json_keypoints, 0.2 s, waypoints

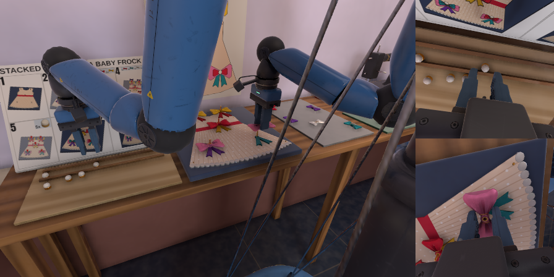R 355 -83 65, 0 -1 -100, -100 3 0, 24. L 423 431 61, 0 -1 -100, -4 -100 1, 24. Base. Camera -182 334 389, 80 -33 -50, -39 -92 -1
{"right": {"points": [355.1, -82.4, 184.8, 377.2, -83.7, 64.8, 333.6, -82.3, 64.7]}, "left": {"points": [423.4, 431.2, 181.0, 422.6, 408.7, 61.1, 424.1, 452.4, 60.9]}, "base": [0.0, 0.0, 0.000]}

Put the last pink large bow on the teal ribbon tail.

{"right": {"points": [355.8, -71.4, 181.5, 366.2, -71.8, 61.5, 345.9, -71.1, 61.5]}, "base": [0.1, -0.1, 0.000]}
